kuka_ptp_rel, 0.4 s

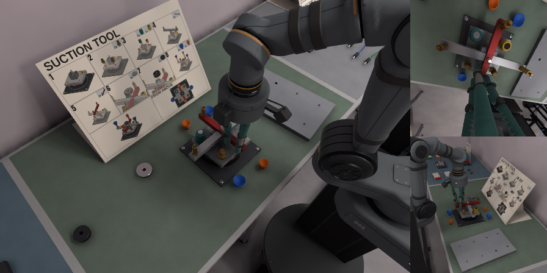R joints 67 -3 -4 123 -21 72 -53, 222 -357 103, -2 0 -100, -50 -87 1, 25. Torso joints 674. Camera 550 -136 675, -41 -41 -82, -71 70 0

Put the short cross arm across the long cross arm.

PTP_REL {A1 -0.04, A2 0.00, A3 -0.75, A4 0.92, A5 0.07, A6 -0.25, A7 0.13}
GRIP(0.8)
